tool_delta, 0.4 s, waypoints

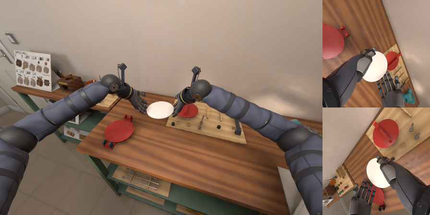R 9 356 476, -89 29 36, 43 82 38, 30, tips 55 104 74, 27 143 97, 4 154 101, -18 145 97, -40 123 85. L -32 357 481, 95 29 11, 31 -82 -49, 29, tips 56 -104 74, 27 -143 97, 5 -153 102, -17 -144 98, -40 -123 85. Base. Head 0 40. Camera 562, 0 65 76, 100 0 0

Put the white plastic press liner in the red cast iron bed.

R500500501501500500498t500500500i500500500m500495505r500500500l500500499 L500501502499501500498t499500501m499504504r500500500l500500500 B500500525 E499500
